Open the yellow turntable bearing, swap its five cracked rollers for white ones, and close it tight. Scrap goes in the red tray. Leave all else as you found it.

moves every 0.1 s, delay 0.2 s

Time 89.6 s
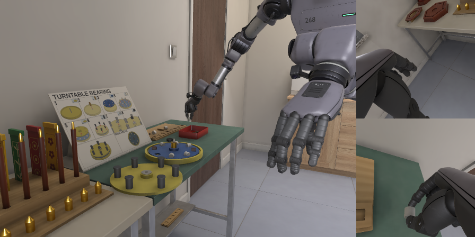C511 R520575651500600500455500589004t514532624i522559625m505544570r489540562l473537556e584468609 L552538363500600500580500560096t515512623i526395624m505394625r484394622l460398603e626510432

R486498437500483500500
R485497433499481500500m500500497r500501497l500501498
R485496432499481500500
R485497432499481500500m500500497r500501498
R485498433500481500500m500501498r500501499l500501499
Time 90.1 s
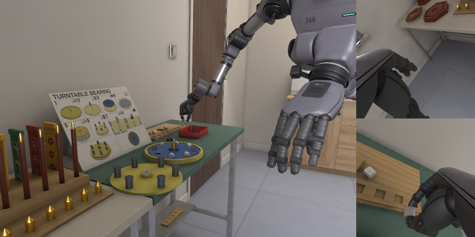C511 R512574621500600500431500573004t514532624i522559625m505544566r488541558l473538553e581463611 L552538363500600500580500560096t515512623i526395624m505394625r484394622l460398603e626510432

R485500432500481500500
R485501432499481500500
R485502432499481500500m500501499r500501499l500501499
R485502432500481500500
R485502431500481500500
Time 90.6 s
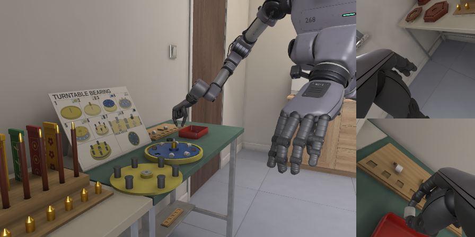C511 R502573586500600500411500545005t514532624i522559625m505545563r488542556l472539552e583475606 L552538363500600500580500560096t515512623i526395624m505394625r484394622l460398603e626510432

R485501432499481500500
R485499433499481500500
R485498433500481500500
R485498432500480500500
R485499432500480500500
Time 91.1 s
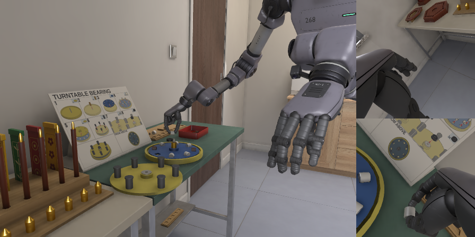C511 R493573550500600500401500513005t514532624i522559625m505545562r488543555l472540551e586499588 L552538363500600500580500560096t515512623i526395624m505394625r484394622l460398603e626510432

R485500434500481500500
R486500434500482500500
R486499436500482500500
R488500444500484500500
R491502460500488501500
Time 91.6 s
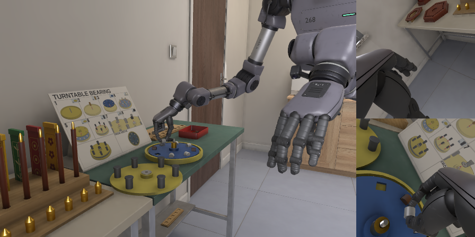C511 R483573515500600500402500478005t514532624i522559625m505545562r488543555l472540551e581514559 L552538363500600500580500560096t515512623i526395624m505394625r484394622l460398603e626510432

R495504474500492501500
R498504488
hold
hold
hold
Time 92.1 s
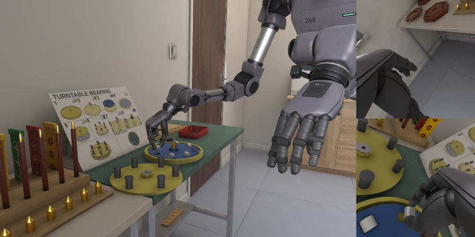C511 R479574499500600500407500463005t514532624i522559625m505545562r488543555l472540551e575517542 L552538363500600500580500560096t515512623i526395624m505394625r484394622l460398603e626510432

hold
hold
R500502500500501500500
R501505500500503500500
R501506499500504500500
R500506500
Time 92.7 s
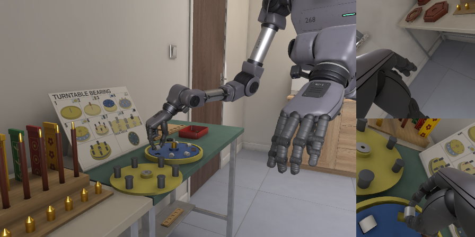C511 R479575499500600500407500464005t514532624i522559625m505545562r488543555l472540551e575517542 L552538363500600500580500560096t515512623i526395624m505394625r484394622l460398603e626510432

R499506500
R500505501
R500505500
R500506500
R500505500
